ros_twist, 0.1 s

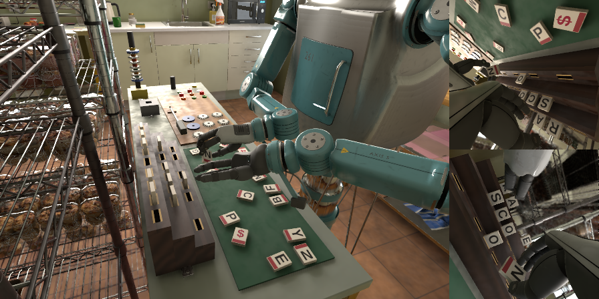R 430 -12 114, 52 -45 -73, 84 9 54, 28, tips 15 23 124, 21 66 125, 4 67 125. L 490 161 174, 100 0 -5, 2 88 48, 38, tips 15 -20 125, 21 -73 126, 4 -73 126. Base. Camera 597 563 501, -30 -79 -53, -94 33 3

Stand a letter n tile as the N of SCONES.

right_twist: {linear: {x: 0.054, y: -0.025, z: 0.043}, angular: {x: -0.40, y: -0.27, z: 0.18}}
right_gripper: {position: 0.014}
right_thumb: {thumb_x: 0.000, thumb_y: 0.000, thumb_z: 0.000}
right_index: {index_x: 0.000, index_y: 0.000, index_z: 0.000}
right_middle: {middle_x: 0.000, middle_y: 0.000, middle_z: 0.000}
left_twist: {linear: {x: -0.098, y: 0.019, z: -0.035}, angular: {x: 0.49, y: 0.41, z: -0.12}}
left_gripper: {position: 0.038}
left_thumb: {thumb_x: 0.000, thumb_y: 0.000, thumb_z: 0.000}
left_index: {index_x: 0.000, index_y: 0.000, index_z: 0.000}
left_middle: {middle_x: 0.000, middle_y: 0.000, middle_z: 0.000}
cmd_vel: {linear: {x: 0.000, y: 0.000}, angular: {z: 0.00}}
